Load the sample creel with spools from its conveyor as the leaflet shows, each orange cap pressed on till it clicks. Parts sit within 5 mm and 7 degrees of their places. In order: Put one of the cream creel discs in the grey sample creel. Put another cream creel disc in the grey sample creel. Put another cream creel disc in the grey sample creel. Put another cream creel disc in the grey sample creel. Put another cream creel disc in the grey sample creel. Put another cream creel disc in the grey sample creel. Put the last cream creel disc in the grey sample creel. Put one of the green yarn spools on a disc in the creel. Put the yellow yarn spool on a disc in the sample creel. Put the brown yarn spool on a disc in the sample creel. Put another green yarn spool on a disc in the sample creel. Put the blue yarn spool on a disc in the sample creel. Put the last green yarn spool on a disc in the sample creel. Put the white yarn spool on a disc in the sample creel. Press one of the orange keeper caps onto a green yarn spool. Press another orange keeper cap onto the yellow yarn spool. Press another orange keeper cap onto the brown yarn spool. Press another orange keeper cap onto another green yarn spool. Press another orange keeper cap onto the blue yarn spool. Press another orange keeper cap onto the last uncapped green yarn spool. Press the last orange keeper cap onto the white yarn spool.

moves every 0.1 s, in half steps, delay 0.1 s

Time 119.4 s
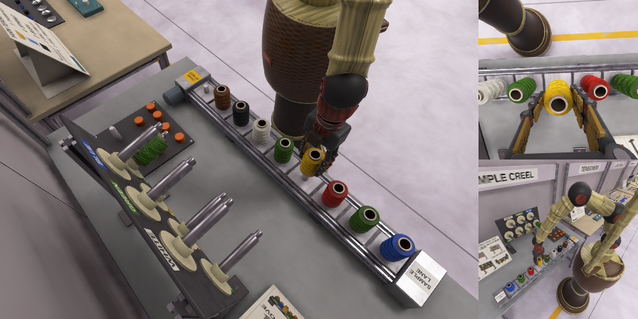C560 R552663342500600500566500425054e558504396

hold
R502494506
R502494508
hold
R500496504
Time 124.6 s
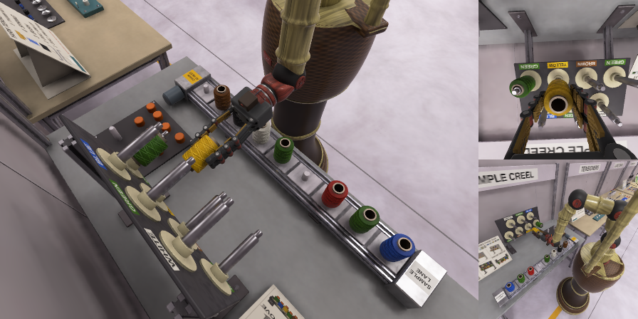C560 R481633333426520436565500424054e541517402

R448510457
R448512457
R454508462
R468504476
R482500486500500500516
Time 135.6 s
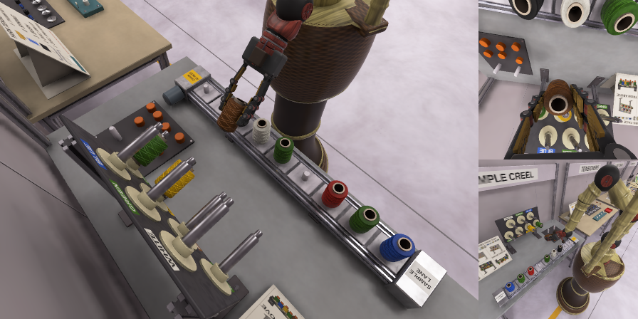C560 R499635363446568450576512436054e547487428

R527484400468504526500
R527486400468506524500
R525486400466506522500
R525486402466508520500
R525486406466508518500
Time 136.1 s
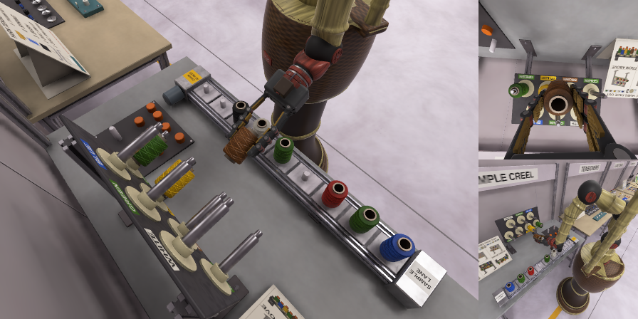C560 R506632336432540438570508429054e556501409

R523490422470506516500
R517492442476506512500
R508494470
hold
hold
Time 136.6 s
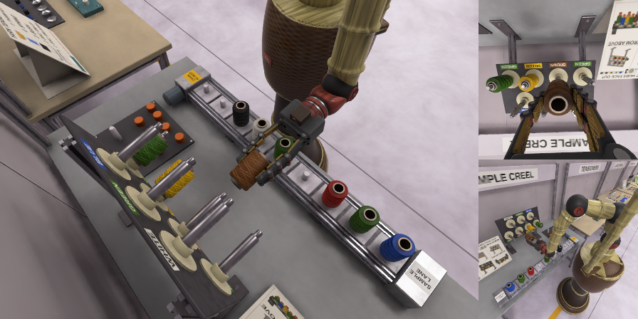C560 R510630320426521436565501424054e563515396

R500496506
hold
hold
R502498500
R500498500
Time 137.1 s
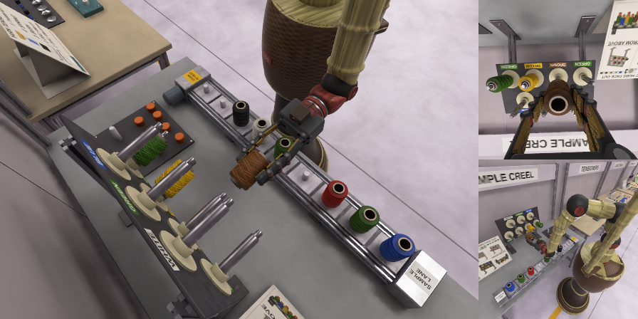C560 R510630321426521436566501425054e563515396

R500496500
R500496502
hold
hold
R486498490
R472502478
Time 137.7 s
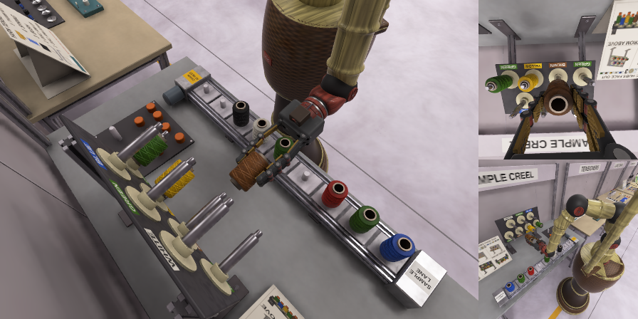C560 R510630320426521436566501425054e563516396

R468504474
R472504478
R476500482
R478502482
R472502480
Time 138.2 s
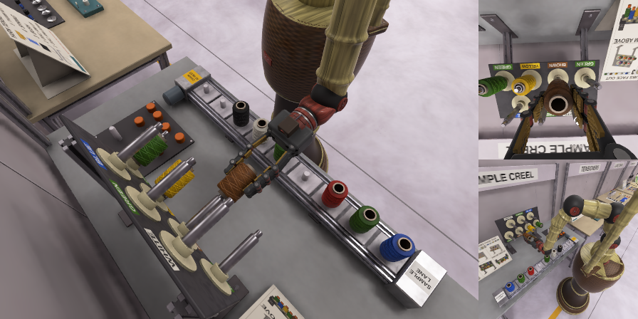C560 R502632314426521436565501424054e558519393

R466506472
R456508464498498500500
R450510457
R448510457
R454508462
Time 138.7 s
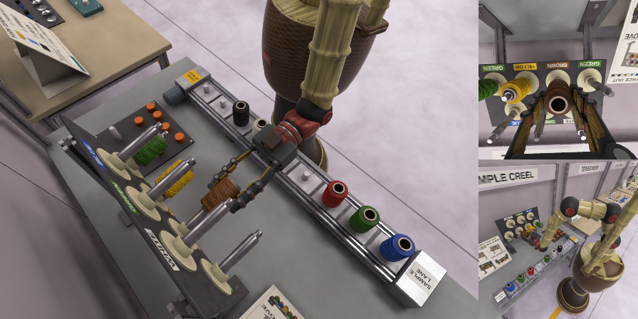C560 R492635305426520436566500425054e551524389

R468504474
R482500486500500500516
R494496496
hold
hold
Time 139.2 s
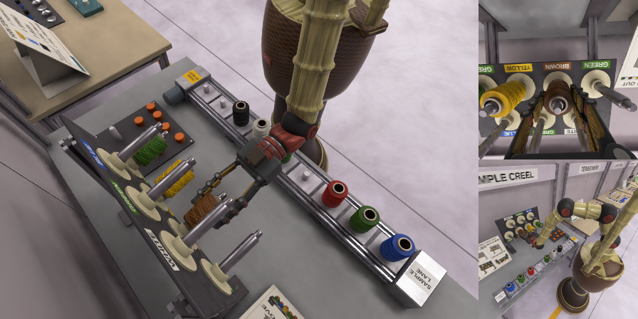C560 R485637299426520436566500424055e547528387

hold
hold
hold
hold
hold
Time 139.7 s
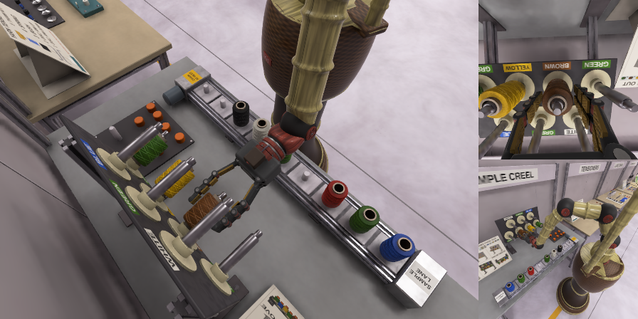C560 R484637298426520436566500425071e547528387

hold
hold
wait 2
R502496506
Re496498486
hold
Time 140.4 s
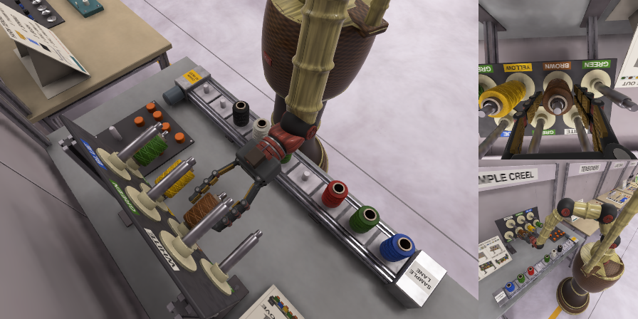C560 R485637299426520436566500425071e547528387

R500494504
R500496504
hold
R514492514
R536486534
